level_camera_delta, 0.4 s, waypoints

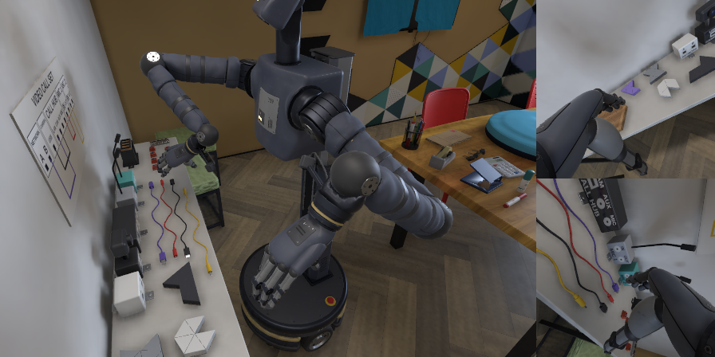R -342 600 937, -24 80 55, -91 1 -41, 96, tips 15 -12 123, 21 106 124, 4 106 125, -13 107 122, -28 104 102. L 26 452 343, 0 100 0, 89 0 46, 96, tips 15 12 123, 21 -106 124, 4 -106 125, -13 -107 122, -28 -104 102. Base. Camera 710, -1 57 82, 100 2 0

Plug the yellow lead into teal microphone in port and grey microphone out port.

R500499506501503501500t500500500i500500500r500500500l500500500 L500500500
